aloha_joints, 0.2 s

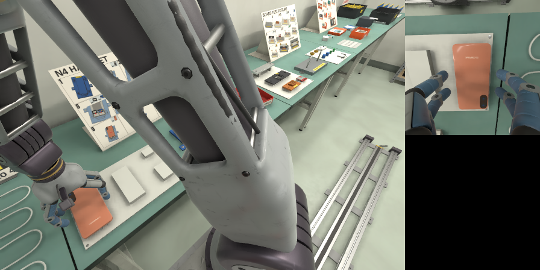R joints -31 22 127 -1 31 -58, 662 221 50, 0 -1 -100, 0 100 -1, 86, tips 18 -51 147, 18 51 147, -18 51 147, -18 -51 147. Torso joints 364. Camera 288 135 519, 53 -48 -70, -67 -74 0
[-0.549, 0.386, 2.210, -0.012, 0.547, -1.013, 0.68, 0.018, -0.051, 0.147, 0.018, 0.051, 0.147, -0.018, 0.051, 0.147, -0.018, -0.051, 0.147, 0.364]

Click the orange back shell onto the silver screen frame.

[-0.549, 0.400, 2.214, -0.012, 0.529, -1.013, 0.68, 0.018, -0.051, 0.146, 0.018, 0.051, 0.147, -0.018, 0.051, 0.147, -0.018, -0.051, 0.147, 0.364]
